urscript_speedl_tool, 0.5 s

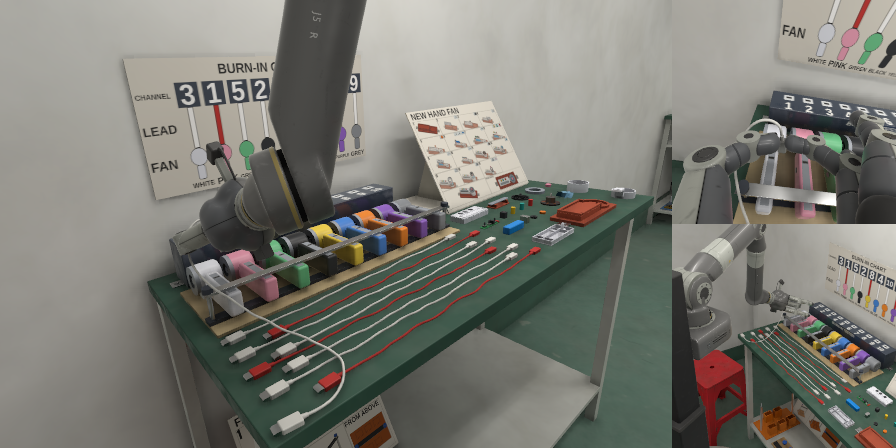R -208 204 592, -56 41 72, 75 -10 65, 5, tips 0 -17 159, 30 94 176, 0 11 160, -30 95 176. Base. Camera 341, -2 33 94, 100 7 0

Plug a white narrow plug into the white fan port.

speedl(in_tool([-0.042, -0.024, 0.040, -0.06, 0.10, 0.10]), a=5)
rq_move(255)
set_thumb([0.000, -0.006, 0.004])
set_index([0.000, -0.002, 0.001])
set_middle([0.000, 0.010, 0.006])
set_ring([0.000, -0.002, 0.000])
set_base([0.000, 0.000, 0.000])
